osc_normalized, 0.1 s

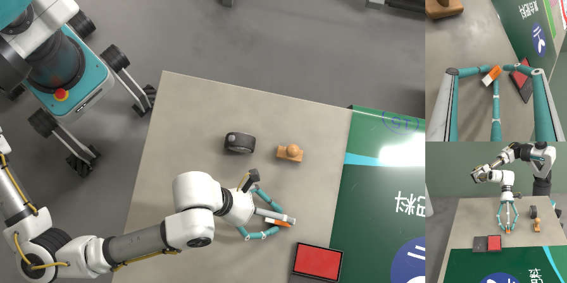R 817 126 19, 58 39 -71, 78 -52 35, 37, tips 0 -24 199, 22 13 199, -22 13 199. Camera 729 -24 1292, -12 13 -98, 69 72 1

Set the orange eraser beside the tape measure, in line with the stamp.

[0.000, 0.000, 0.000, 0.000, 0.000, 0.000, 0.66, 0.000, 0.021, -0.008, -0.028, -0.018, -0.010, 0.027, -0.014, -0.006]
